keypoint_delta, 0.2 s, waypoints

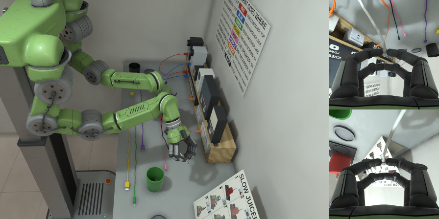R 169 861 636, 41 76 -50, 78 -1 63, 6, tips 18 -12 130, 18 11 131, -18 5 130, -18 -6 129. L 90 861 1041, 32 76 56, -87 1 49, 6, tips 19 12 130, 18 -10 130, -18 -5 129, -18 6 129. Base. Camera 1070, 6 68 73, 100 -9 0

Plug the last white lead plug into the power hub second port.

R514506500502502504493502496t500508495i500488493m500490494r500510494 L514506500503500497492501503t500493496i499512492m500509495r500490494 B503500500
